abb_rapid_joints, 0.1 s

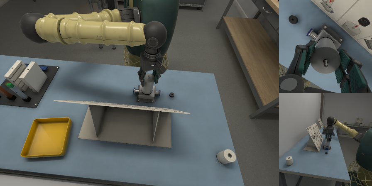R joints 124 58 78 121 -67 -95 64, 581 -236 989, 0 0 -100, -2 -100 0, 54. Torso joints 454. Base. Camera 969 -422 1504, -52 19 -83, 31 95 3
MoveAbsJ [123.7,57.8,77.5,121.4,-66.9,-94.9,63.9], vmax, fine, tool0;
g_MoveTo 54.2;
Set_torso [454.3];
Set_base [0.0,0.0,0.0];

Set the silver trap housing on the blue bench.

MoveAbsJ [123.6,57.8,77.5,121.4,-66.9,-94.9,63.8], vmax, fine, tool0;
g_MoveTo 46.2;
Set_base [0.3,0.0,0.0];
